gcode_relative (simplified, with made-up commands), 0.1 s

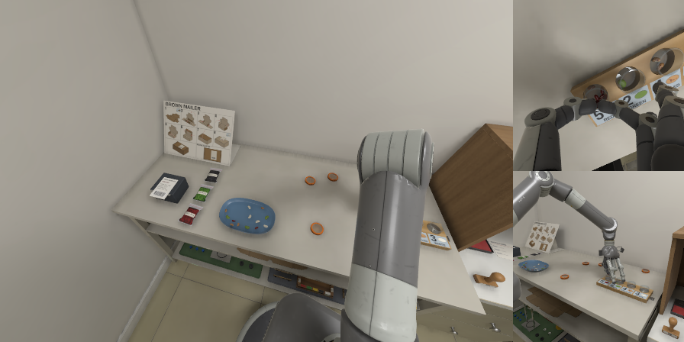R 637 -74 51, -4 -11 -99, -27 -95 12, 1, tips 0 -15 158, 30 100 174, 0 9 160, -30 101 174. Base. Camera 10 195 764, 60 33 -73, 48 -88 0

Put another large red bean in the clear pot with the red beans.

G91 G1 X0.0 Y0.0 Z0.0 A0.0 B0.0 C0.0 S0.0
M100 (thumb) 0.0 -0.5 0.9
M100 (index) 0.0 1.2 -1.0
M100 (ring) 0.0 1.5 -1.1
